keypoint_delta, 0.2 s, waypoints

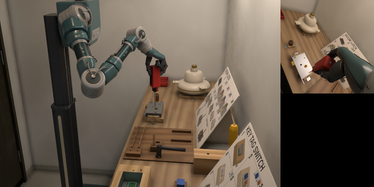R 66 438 1480, -1 100 2, 92 0 39, 36, tips 21 21 124, 23 72 125, 6 72 125, -10 43 56, -22 42 51. Base. Camera 693, -1 35 94, 100 2 0

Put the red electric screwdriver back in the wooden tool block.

R500500500513499506485499494t500530490i499485496m500485495r500499500l501500500
